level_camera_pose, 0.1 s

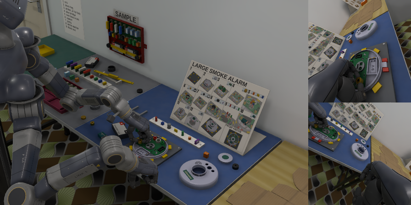R -43 955 1011, 0 100 0, 83 0 56, 11, tips 17 28 106, 17 65 108, 6 43 74, -10 40 66, -21 39 60. L -65 1050 1362, 4 100 -1, -97 4 23, 6, tips 18 -32 106, 18 -62 108, 7 -44 74, -10 -41 65, -21 -39 59. Base. Camera 1070, 0 53 85, 100 1 0
R489739503500600500583500556011t500500500i500500500m500500500r500500500l500500500 L484762591504600499403504523006t500500500i500500500m500500500r500500500l500500500 B500500500

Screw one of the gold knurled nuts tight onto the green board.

Ri500499500 L484763590503600498424504565000t501493496i501507496m500500497r500500497l501499497
